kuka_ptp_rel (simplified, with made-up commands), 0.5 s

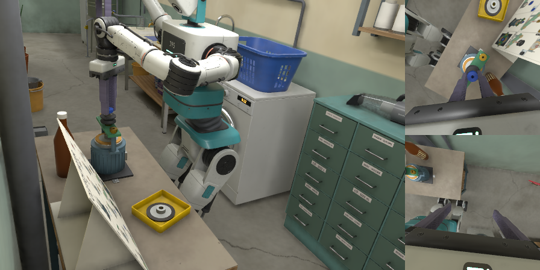R joints -17 131 54 101 136 -106 44, 340 -278 1206, 0 0 -100, 0 -100 0, 128. L joints 93 38 -77 105 97 -104 -159, 433 155 1002, 0 0 -100, 73 68 0, 30. Torso joints 340. Base. Camera 699 1192 1432, -48 -77 -43, -87 48 11

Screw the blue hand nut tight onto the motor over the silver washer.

R: PTP_REL {A1 -0.02, A2 0.07, A3 0.02, A4 -0.04, A5 0.03, A6 0.00, A7 0.01}
L: PTP_REL {A1 -0.35, A2 0.40, A3 -0.08, A4 0.53, A5 -0.25, A6 0.28, A7 -0.41}
L: GRIP(40.3)
